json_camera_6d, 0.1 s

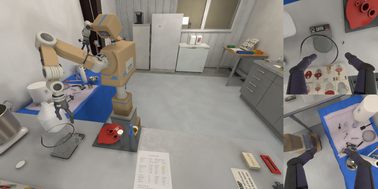R -655 -471 1363, -20 95 25, -83 -30 47, 75, tips 0 -46 146, 0 45 147. L -482 161 752, -3 89 45, 95 17 -26, 78, tips 0 47 146, 0 -47 147. Base. Camera 807, -1 -83 -56
{"right": {"position": [-0.655, -0.471, 1.363], "rotation": [-0.516, 0.112, -0.849, -0.833, -0.297, 0.467], "gripper": 0.075, "thumb": [0.000, -0.046, 0.146], "index": [0.000, 0.045, 0.147]}, "left": {"position": [-0.482, 0.161, 0.752], "rotation": [0.311, -0.420, 0.853, 0.950, 0.167, -0.264], "gripper": 0.078, "thumb": [0.000, 0.047, 0.146], "index": [0.000, -0.047, 0.147]}, "base": [0.000, 0.000, 0.000]}

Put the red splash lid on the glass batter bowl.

{"right": {"position": [-0.652, -0.473, 1.364], "rotation": [-0.515, 0.109, -0.850, -0.833, -0.300, 0.466], "gripper": 0.074, "thumb": [0.000, -0.046, 0.146], "index": [0.000, 0.045, 0.147]}, "left": {"position": [-0.478, 0.159, 0.752], "rotation": [0.311, -0.420, 0.853, 0.950, 0.167, -0.264], "gripper": 0.078, "thumb": [0.000, 0.047, 0.146], "index": [0.000, -0.047, 0.147]}, "base": [-0.020, -0.021, 0.019]}
